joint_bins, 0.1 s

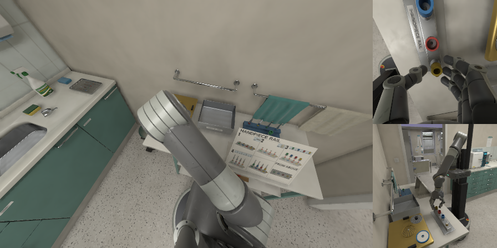R joints -73 49 -34 108 32 37 15, 447 365 88, 9 -2 -100, 98 -19 9, 35, tips 0 -30 176, 30 28 178, 0 28 178, -30 28 178. Torso joints 845. Base. Camera 8 180 904, 54 19 -82, 33 -95 0

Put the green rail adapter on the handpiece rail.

126 123 125 130 124 132 129 61 128 127 128 128 128 128 128 128 128 128 129 128 128 128 128 128
